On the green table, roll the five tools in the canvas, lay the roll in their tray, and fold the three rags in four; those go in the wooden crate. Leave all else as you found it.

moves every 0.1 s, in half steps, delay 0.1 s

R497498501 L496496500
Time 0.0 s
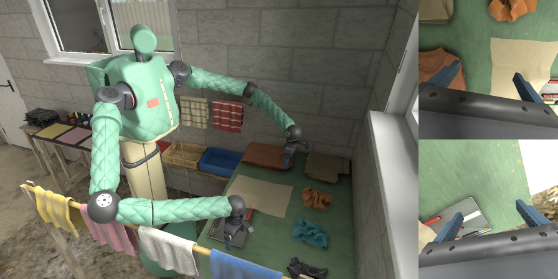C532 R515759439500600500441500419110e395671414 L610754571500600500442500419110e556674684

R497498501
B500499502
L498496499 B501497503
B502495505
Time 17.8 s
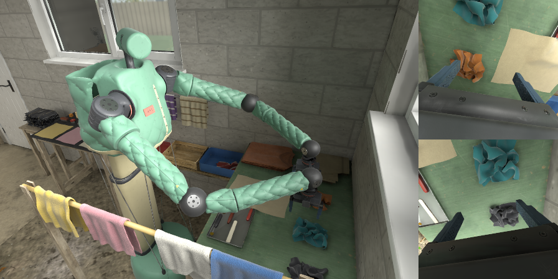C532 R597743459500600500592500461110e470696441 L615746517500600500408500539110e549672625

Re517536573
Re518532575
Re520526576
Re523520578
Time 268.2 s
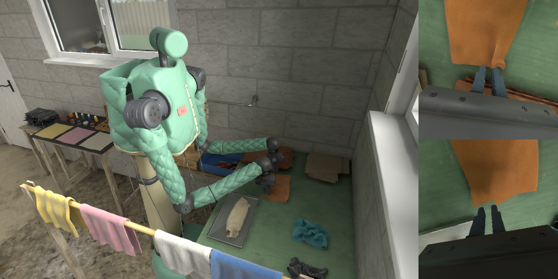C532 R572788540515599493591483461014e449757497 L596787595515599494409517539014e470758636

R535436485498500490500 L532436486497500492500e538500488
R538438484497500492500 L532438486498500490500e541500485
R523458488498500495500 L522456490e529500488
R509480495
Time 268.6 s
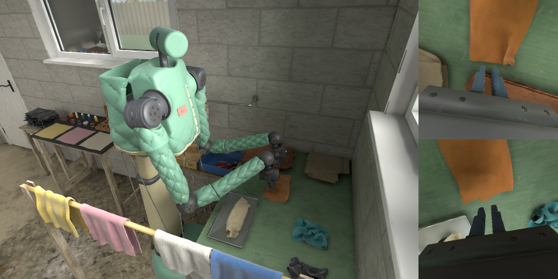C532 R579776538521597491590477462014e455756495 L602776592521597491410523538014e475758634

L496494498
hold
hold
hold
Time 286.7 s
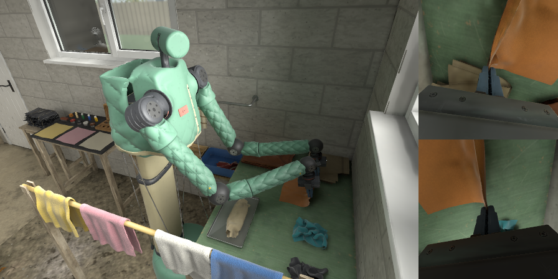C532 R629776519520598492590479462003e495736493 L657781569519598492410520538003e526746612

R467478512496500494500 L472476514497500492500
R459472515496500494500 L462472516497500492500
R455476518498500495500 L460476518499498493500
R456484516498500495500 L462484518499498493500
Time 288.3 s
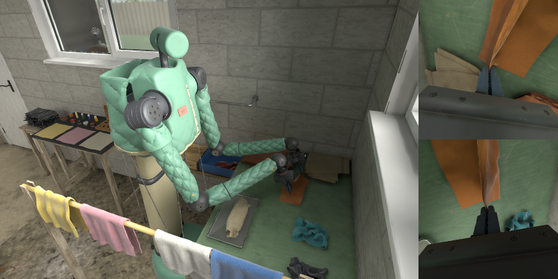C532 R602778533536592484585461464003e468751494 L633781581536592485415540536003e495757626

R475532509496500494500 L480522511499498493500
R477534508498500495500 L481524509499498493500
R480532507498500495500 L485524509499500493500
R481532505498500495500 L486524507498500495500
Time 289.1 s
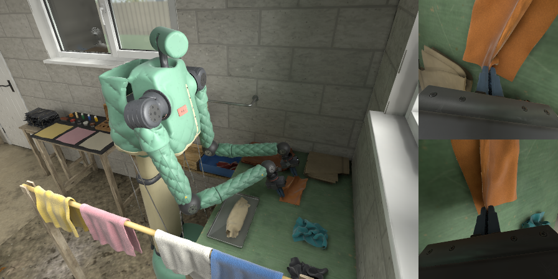C532 R594793537543588481581453466003e456755494 L627792584543589482418546535003e483758629

hold
hold
L491498505e498500495
L483498510e490502498
L477498512
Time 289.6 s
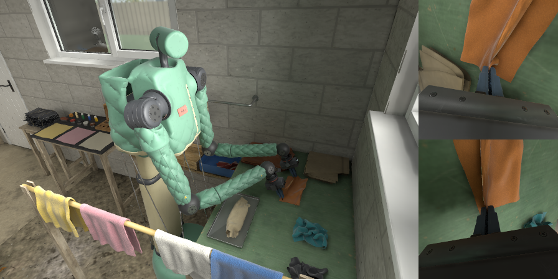C532 R594793537543588481581453466003e456755494 L626793585543589482418546534003e481759629

L479496513
L479498513501500498500
L480498511
L486498507
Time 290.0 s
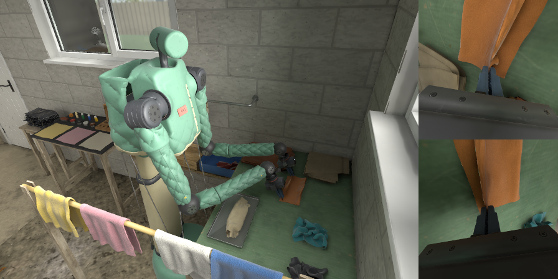C532 R594793537543588481581453466003e456755494 L623793587543588482419547535003e478759631

hold
hold
hold
R497496497500500500532 L496496498500500500532
hold
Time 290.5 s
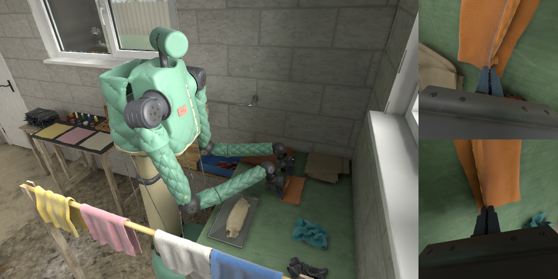C532 R594793537543588481581453466003e456755493 L621793588543588482419547535003e477759632

hold
hold
hold
hold
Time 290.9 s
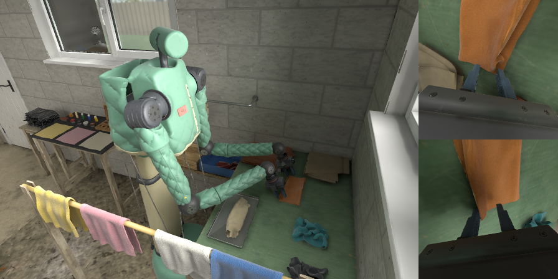C532 R594793537543588481581453466035e456755493 L621793588543588482419547535035e476759632

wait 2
R495490502502500501500 L493488501
R489480504503500503500 L488478503501500503500
R487470505502500505500 L484468506502500505500e510498498
R486464503502500505500 L485462504502500505500
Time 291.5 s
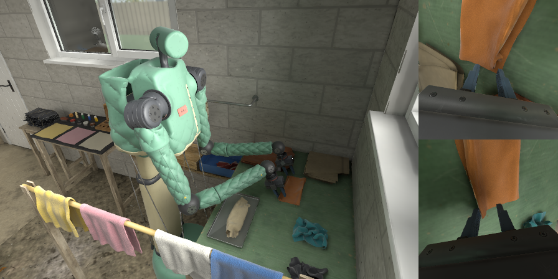C532 R593790537541589482582455465035e456755494 L619790588542589483418545535035e476759633

R486454503505500509500 L486452503504500511500
R484446502507500514500 L485444504506500516500
R482434501507500518500 L485430504508500517500e549496497
R483430499505500518500 L487430505508500517500e548496495
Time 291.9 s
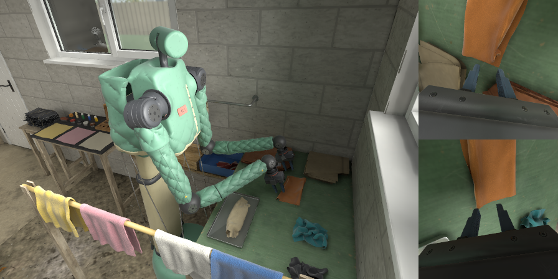C532 R590781538535593485585462464035e458755495 L617781589535593486415537536035e479758633

R489450500504500511500 L490450502
R494478499 L496478500502500505500
hold
hold
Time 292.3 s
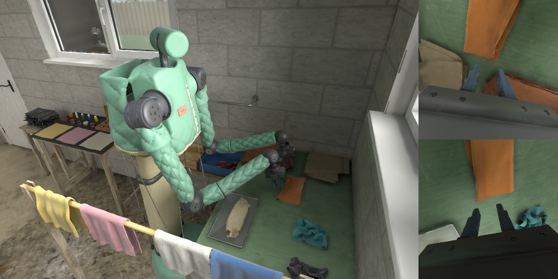C532 R589774538529595488588469463035e461754496 L616773590528595488412531537035e485758633

R515522496504500511495 L516520487504500511495
R533544490508500521500 L536542476508500521500
R542554490512500527500 L547552472510500526500
R538548492512500527495 L539550475512500527495
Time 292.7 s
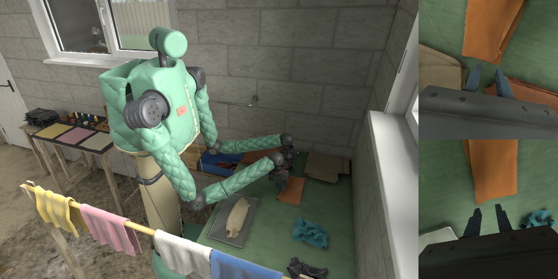C532 R594781537517598493591482462030e468751498 L622781586517598493410518538030e496756629

R525540493510500526500 L525540482512500527500e575484463
R511532496511500524495e557474505 L514532488511500524495
R501528498508500517500e545478482 L505526493506500516500
R499526497503500508495e532484481 L500526496503500508495
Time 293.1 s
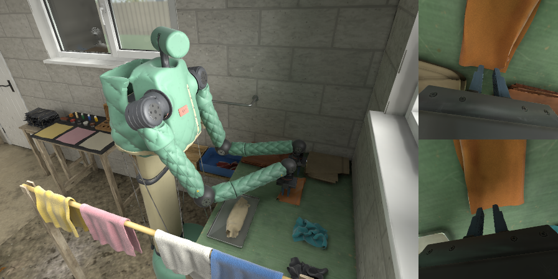C532 R598790536500600500592500461020e477747499 L627789584500600500408500539020e507753624

R499524497500500504500 L499524497502500505500
R499524497503500503500 L501524498503500503497
R501522498503500503500 L500522500501500503500
R499520497 L498520499501500503500
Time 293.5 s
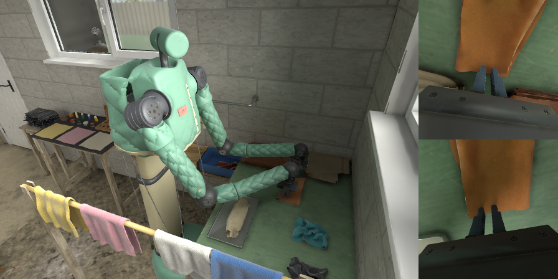C532 R598794536497600501592503461015e479746498 L627794583497600502408497539012e509753623

R498514499501500503500 L498514499501500503500
R496510498502500505497 L499508497503500503500
R498504499 L498504499
R497500501500500500496
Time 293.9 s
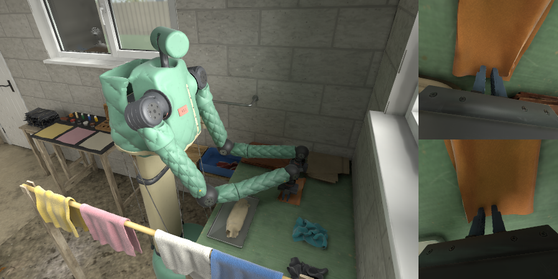C532 R599798535494600502592506461015e480746498 L627798583495600503408494539012e510753622

hold
hold
hold
hold
R485498504500500500540 L482496505500500500540
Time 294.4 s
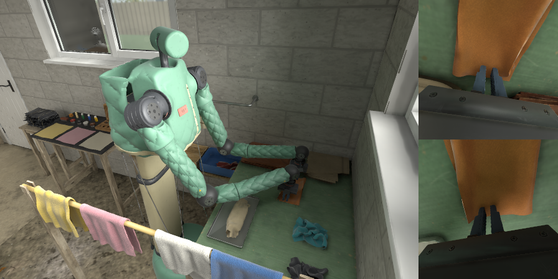C532 R599798536495600502592506461011e480746498 L627798583495600503408494539012e510753622

R473498508500500500540 L469496511500500500540
R465496511500500500540 L461496516500500500540
R467498512500500500528 L463496515500500500540
R480498507 L477496508500500500526
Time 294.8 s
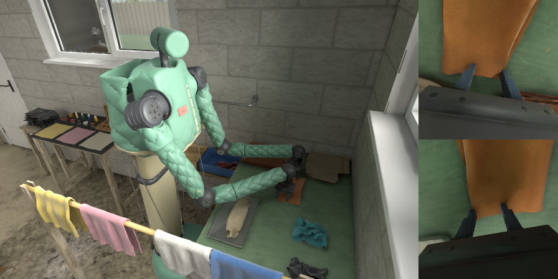C532 R594797538495600502592505461051e477748498 L621797586495600503408494539060e506754625

L490498502
hold
hold
hold
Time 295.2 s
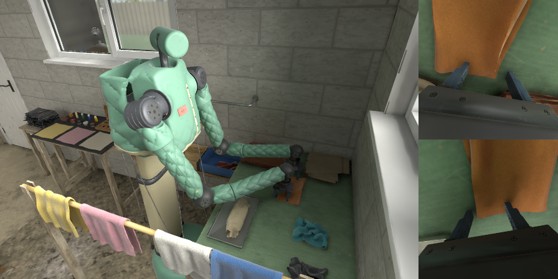C532 R593797538495600501592505461066e475748498 L620797586495600503408494539078e503755626

hold
R496488498499500497500 L496488498499500497500
R498476499498500495500 L496476498498500495500
R497466501499500493500 L498466499497500492500e498502495
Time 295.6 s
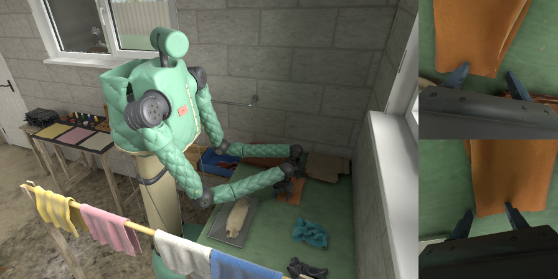C532 R592796538496600501592504461066e474749498 L620795586497600502408496539078e502755627

R496462500497500492500 L498460499497500492500
R494458498496500489500 L496458498496500489500
R494452493495500487500 L497454497495500487500
R492446488494500484500 L496448494494500484500
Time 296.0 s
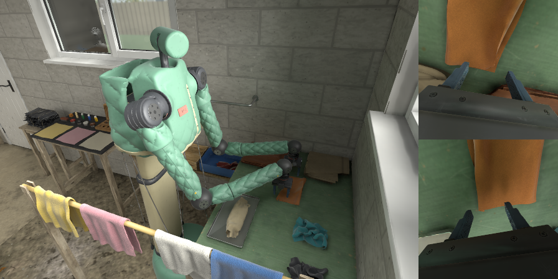C532 R592787538504600498592496461066e472750496 L620787586504600499408504539078e499756627

R490444483494500484500 L496440489494500484500
R489438480494500484500 L494436489494500484500e492502492
R486438481495500487500 L492438488495500487500
R488460486497500492500 L493460491497500492500
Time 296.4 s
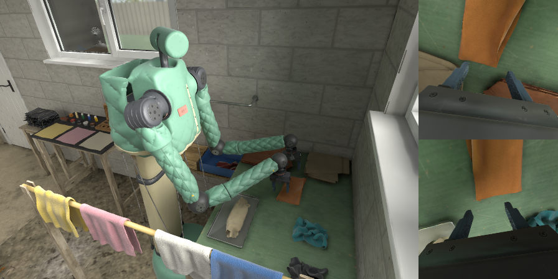C532 R590777535514599494591485462066e469751492 L619777585514599495409515539078e497756628

R493484495
hold
L500498500
R498496495 L499496497500498500495
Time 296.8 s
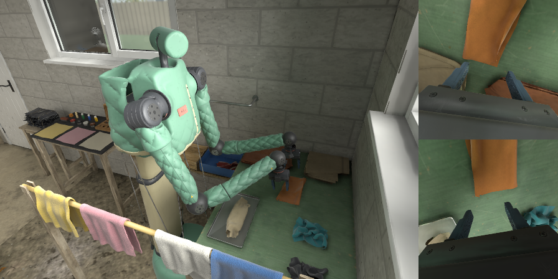C532 R590774534516598493591483462066e468751490 L619774584516598494409517538078e496756628

R495494476 L496496489497484501500
R493490456499500497500 L493496480497470503500
R493490445 L496498474498464506500
R494490443e496500474 L496498474498462506495
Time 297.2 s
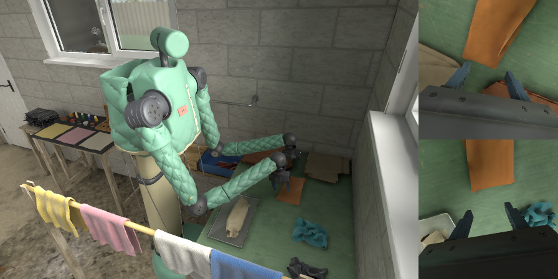C532 R589773528517598492591482462066e467751487 L618773581515599494405516525073e495757623

R497490446 L497500477498462504500
R498490449 L496502479497462503495e502500435
R499488452499500497500 L496502479496462505500e502498434
R500490450 L496502479496462505500e503496436
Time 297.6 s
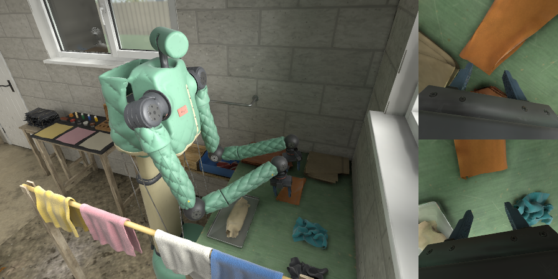C532 R589771516517598492591481462066e464751480 L618775576513599496401513494063e494758607

R498490449 L497502477498464504500e506496441
R501490452 L496502479498464504500e505494443
R503490453499500497500 L496504479498462506500
R505490454 L496504479496462505500
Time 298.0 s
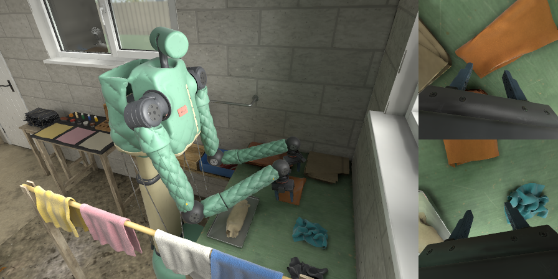C532 R589770506518598492590480462066e463750474 L618776572510599497406509468063e493757596

R504492456 L496504479497464503500
R506490457 L494506478498464504500
R506490457499500497500 L495508481500464504500
R508490456 L496510479500466504500e511492470
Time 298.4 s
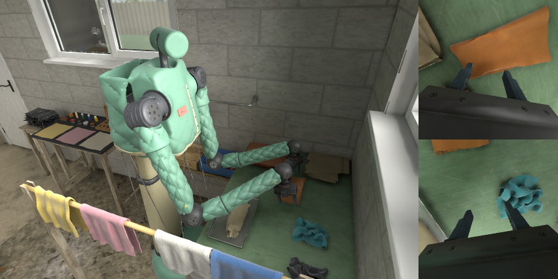C532 R591768498519598492590479462066e463750470 L617777568508600497415505447063e492756588

R510492456 L497512477500466504500e514494488
R514492458499500497500 L496518479500466504500e512494488
R514490458 L495522481500466504500e512494488
R514490458 L493524480500466504500e513498499
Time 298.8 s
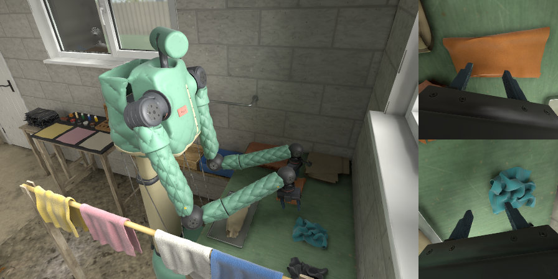C532 R594767488521597491590477462066e464748464 L617782563505600499433503426063e492755582

R515492461499500497500 L495524481500466504500e518500510
R517494466 L496526483500466504500e518498508
R515494470 L498526490500468504500e515496496
R514494473499500497500 L496524494498470504500e512496497
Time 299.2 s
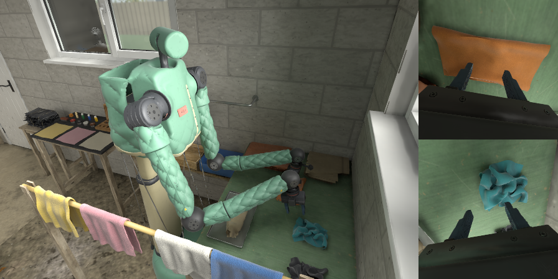C532 R597766481522597491590476462066e465746461 L617787559502600501451501413063e493755584

R512496477 L497522497499480502500e513498510
R511496481 L497522501e515500522
R511496485 L497524501e513500516
R509498489 L497524501
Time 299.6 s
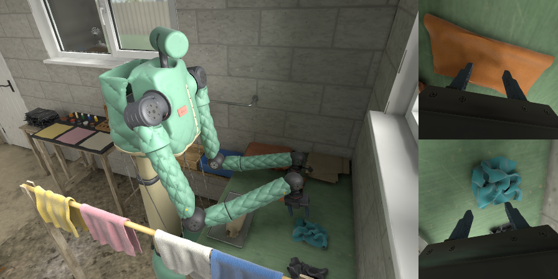C532 R600766476523597490589476462066e467745459 L616793559500600501461501408063e494755587

R509496489 L499524502
R508496491 L499522502
L497514501
hold
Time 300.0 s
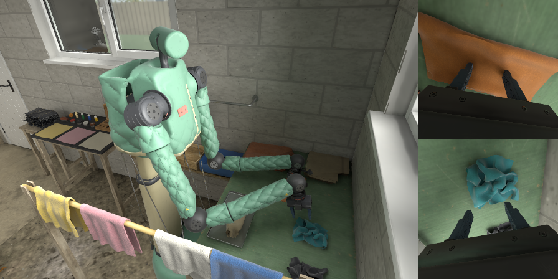C532 R602766474523597490589475462066e469744458 L617798559500600501461501408063e493755587

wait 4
R499498502
hold
hold
hold
L498498499500500500497
hold
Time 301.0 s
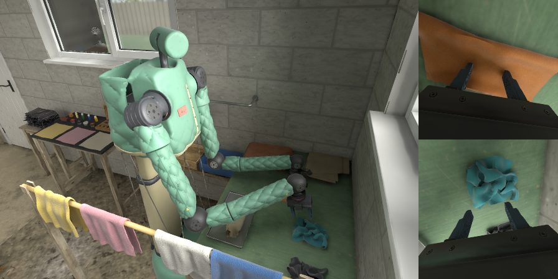C532 R602766474523597490589475463066e469744458 L616798559500600500461500408063e493755587

L497498501500500500497
L499498502500500500497
hold
L499498502500500500497
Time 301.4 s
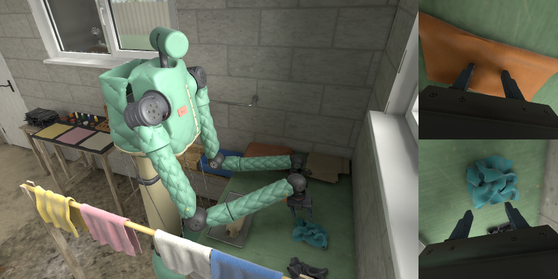C532 R602766474523597490589475463066e469744458 L616798559500600500461500408057e493755587

hold
L498498499500500500497
L498498499
L497498501500500500497
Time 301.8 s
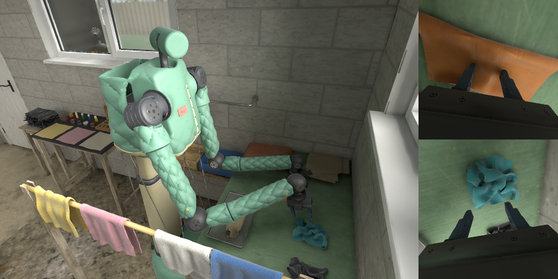C532 R602766474523597490589475463066e469744458 L616798559500600500461500408051e493755587

hold
L497498501500500500497
hold
L500498500501500498497
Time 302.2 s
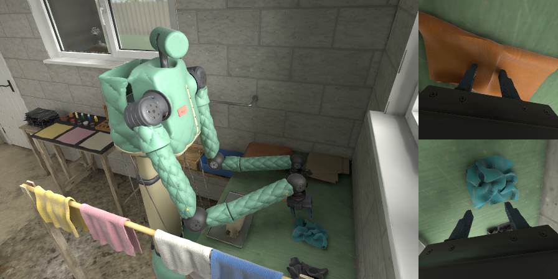C532 R602766474523597490589475462066e469744458 L616798559500600500461500408045e493755587

hold
L497498501500500500497
L497498501
L497498501500500500497
